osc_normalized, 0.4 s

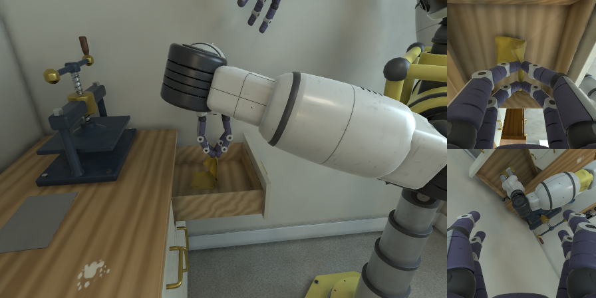R 654 87 1360, 39 42 -82, -20 91 37, 202, tips 29 -117 235, 29 116 235, -29 116 235, -29 -116 235. L 721 211 841, -7 8 -99, -71 -71 -1, 0, tips 30 10 236, 29 -14 236, -29 -13 236, -29 10 236. Camera 82 948 1350, 56 -69 -46, -78 -62 -1

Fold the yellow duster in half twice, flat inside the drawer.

[0.000, 0.000, 0.000, 0.000, 0.000, 0.000, -1.00, 0.000, 0.000, 0.000, 0.000, 0.000, 0.000, 0.000, 0.000, 0.000, 0.000, 0.000, 0.000, -0.156, -0.155, -0.160, 0.000, 0.000, 0.000, 1.00, 0.000, 0.000, 0.000, 0.000, 0.000, 0.000, 0.000, 0.000, 0.000, 0.000, 0.000, 0.000]
